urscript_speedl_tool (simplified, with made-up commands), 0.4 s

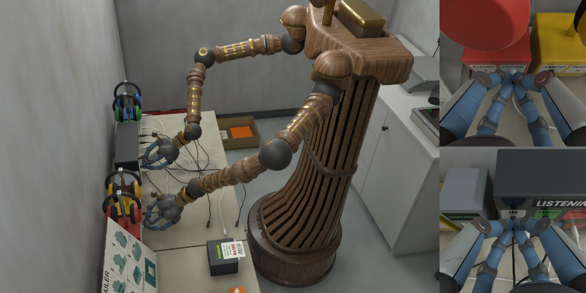R -339 1264 1414, -80 59 -12, 31 57 76, 5, tips 0 -12 179, 13 0 179, 0 13 179, -13 0 179. L -292 1322 1095, -75 66 -11, -57 -54 63, 5, tips 0 12 179, 13 0 180, -1 -13 179, -13 -1 179. Base. Camera 1381, 0 63 77, 100 -1 0

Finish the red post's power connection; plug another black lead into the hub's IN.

right: speedl(in_tool([0.010, -0.007, 0.015, 0.00, 0.00, 0.00]), a=5)
right: rq_move(255)
right: set_thumb([0.000, 0.000, 0.000])
right: set_index([0.000, 0.000, 0.000])
right: set_middle([0.000, 0.000, 0.000])
right: set_ring([0.000, 0.000, 0.000])
left: speedl(in_tool([0.000, 0.000, 0.000, 0.00, 0.00, 0.00]), a=5)
left: rq_move(255)
left: set_thumb([0.000, 0.000, 0.000])
left: set_index([0.000, 0.000, 0.000])
left: set_middle([0.001, 0.002, -0.003])
left: set_ring([0.002, 0.003, 0.000])
set_base([0.000, 0.000, 0.000])
